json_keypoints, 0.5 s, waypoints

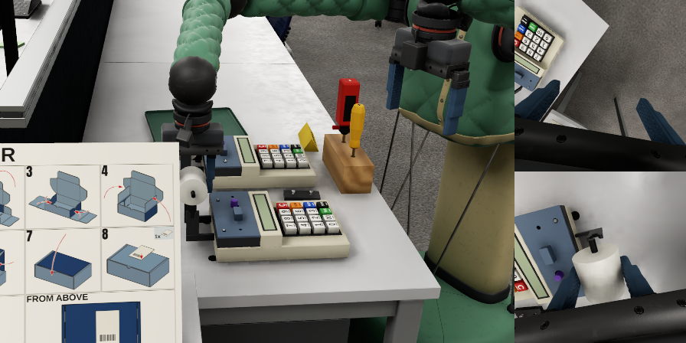R 917 113 120, 0 0 -100, 91 -42 0, 55. L 715 466 354, 0 0 -100, 0 100 0, 110. Base. Camera 1479 1145 711, -51 -74 -43, -84 55 5
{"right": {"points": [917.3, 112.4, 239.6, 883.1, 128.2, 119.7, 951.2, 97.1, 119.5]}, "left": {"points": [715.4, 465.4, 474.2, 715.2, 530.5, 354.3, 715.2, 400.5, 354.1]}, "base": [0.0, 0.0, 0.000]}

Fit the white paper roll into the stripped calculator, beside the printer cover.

{"right": {"points": [917.4, 114.6, 232.2, 888.2, 127.8, 112.1, 947.1, 100.3, 112.3]}, "left": {"points": [715.9, 466.2, 473.3, 715.8, 531.5, 353.4, 715.7, 401.5, 353.2]}, "base": [0.3, 0.0, 0.000]}
